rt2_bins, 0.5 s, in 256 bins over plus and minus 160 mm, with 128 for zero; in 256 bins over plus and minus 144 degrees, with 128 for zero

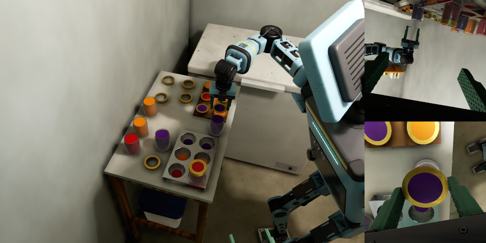R 384 -392 145, 1 -1 -100, -97 26 -1, 63. L 439 205 197, 2 -98 -20, 100 2 0, 100. Base. Camera 687 484 1054, -10 -66 -74, -99 14 1

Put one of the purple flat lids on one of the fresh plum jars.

0 134 143 120 128 128 133 114 128 128 128 128 128 128 24 128 128 128
